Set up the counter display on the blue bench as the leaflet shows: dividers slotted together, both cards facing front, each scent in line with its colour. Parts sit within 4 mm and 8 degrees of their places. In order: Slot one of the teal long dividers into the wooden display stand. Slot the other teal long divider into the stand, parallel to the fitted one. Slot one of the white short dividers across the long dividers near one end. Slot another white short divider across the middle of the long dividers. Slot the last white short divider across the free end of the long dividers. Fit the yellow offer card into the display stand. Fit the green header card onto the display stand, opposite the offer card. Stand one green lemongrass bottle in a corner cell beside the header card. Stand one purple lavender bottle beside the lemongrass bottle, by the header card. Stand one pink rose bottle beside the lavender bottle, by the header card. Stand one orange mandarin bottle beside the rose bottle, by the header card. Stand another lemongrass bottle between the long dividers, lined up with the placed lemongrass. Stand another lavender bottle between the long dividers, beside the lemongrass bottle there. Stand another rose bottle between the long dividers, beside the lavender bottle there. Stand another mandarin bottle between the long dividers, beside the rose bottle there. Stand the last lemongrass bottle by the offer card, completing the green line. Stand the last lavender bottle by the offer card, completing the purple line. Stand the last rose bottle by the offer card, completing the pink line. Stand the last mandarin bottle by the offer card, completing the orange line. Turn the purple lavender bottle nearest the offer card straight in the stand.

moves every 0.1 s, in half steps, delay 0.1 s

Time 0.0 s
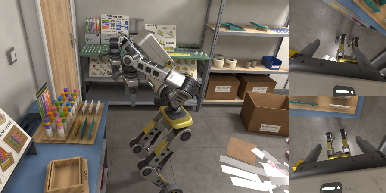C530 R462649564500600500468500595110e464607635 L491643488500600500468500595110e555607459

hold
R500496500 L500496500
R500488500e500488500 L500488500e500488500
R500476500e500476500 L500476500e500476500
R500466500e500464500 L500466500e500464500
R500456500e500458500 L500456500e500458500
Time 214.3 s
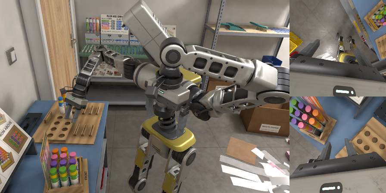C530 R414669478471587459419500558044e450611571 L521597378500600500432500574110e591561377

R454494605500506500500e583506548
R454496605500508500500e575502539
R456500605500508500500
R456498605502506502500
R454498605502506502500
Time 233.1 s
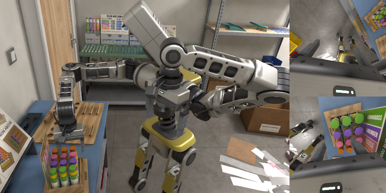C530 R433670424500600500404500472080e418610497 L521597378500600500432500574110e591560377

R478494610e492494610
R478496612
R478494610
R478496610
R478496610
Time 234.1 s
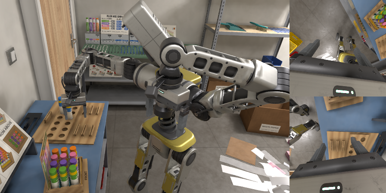C530 R422667481500600499404500472080e432610554 L521597378500600500432500574110e591561377

R494500520
R498500506
hold
hold
hold
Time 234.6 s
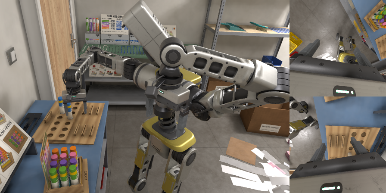C530 R421667485500600500404500472080e434610556 L521597378500600500432500574110e591561377

hold
hold
hold
hold
hold
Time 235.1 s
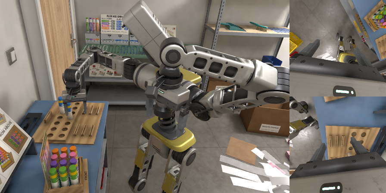C530 R421667485500600500404500472080e434610556 L521597378500600500432500574110e591561377

done
